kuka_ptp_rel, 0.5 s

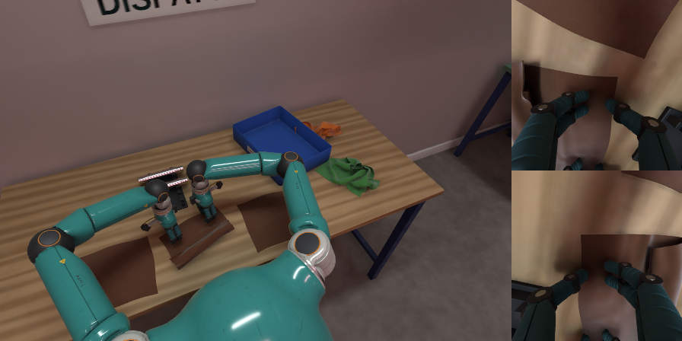R joints 100 54 -68 101 89 -91 -120, 498 -113 17, 0 0 -100, -99 -16 0, 22, tips 0 -21 145, 12 19 146, -12 19 146. L joints 119 44 -90 96 -80 77 86, 483 28 17, -1 0 -100, 99 16 -1, 23, tips 0 21 145, 12 -19 146, -12 -19 146. Torso joints 412. Base. Camera -181 104 977, 58 -37 -72, -53 -85 1

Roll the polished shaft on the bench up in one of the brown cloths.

R: PTP_REL {A1 -0.14, A2 0.33, A3 0.06, A4 0.66, A5 0.00, A6 0.03, A7 0.31}
R: GRIP(10.9)
R: SET_thumb({thumb_x 0.0, thumb_y 7.1, thumb_z 0.0})
R: SET_index({index_x 0.0, index_y -6.7, index_z 0.2})
R: SET_middle({middle_x 0.0, middle_y -7.0, middle_z 0.0})
L: PTP_REL {A1 0.06, A2 0.05, A3 -0.01, A4 0.45, A5 -0.07, A6 -0.06, A7 0.41}
L: GRIP(10.5)
L: SET_thumb({thumb_x 0.0, thumb_y -6.8, thumb_z 0.3})
L: SET_index({index_x 0.0, index_y 7.4, index_z 0.2})
L: SET_middle({middle_x 0.0, middle_y 7.9, middle_z 0.1})
